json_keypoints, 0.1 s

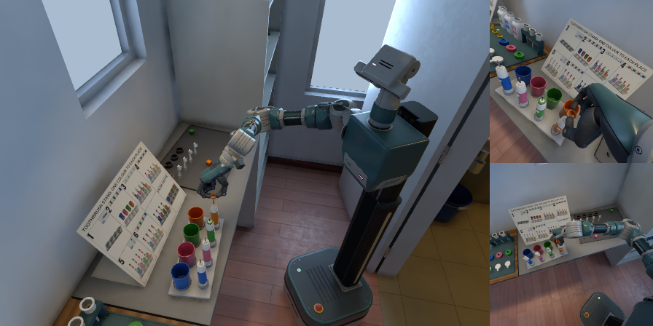R 592 -82 181, 5 26 -97, 98 -20 0, 8, tips 18 31 107, 18 61 108, 7 45 62, -10 42 56, -22 42 51. Base. Camera 749 643 1002, -26 -70 -66, -94 33 2
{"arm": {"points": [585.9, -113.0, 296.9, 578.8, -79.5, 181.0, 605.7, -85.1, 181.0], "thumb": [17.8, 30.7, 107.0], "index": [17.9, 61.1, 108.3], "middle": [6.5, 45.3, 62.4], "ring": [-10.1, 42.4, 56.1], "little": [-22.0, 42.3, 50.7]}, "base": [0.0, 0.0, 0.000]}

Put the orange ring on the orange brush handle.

{"arm": {"points": [586.1, -112.5, 288.3, 582.6, -79.7, 172.5, 602.2, -83.8, 172.5], "thumb": [17.7, 33.4, 104.7], "index": [18.9, 55.4, 105.7], "middle": [6.6, 44.5, 63.0], "ring": [-10.5, 41.9, 56.7], "little": [-21.4, 41.8, 51.0]}, "base": [0.0, 0.3, 0.000]}
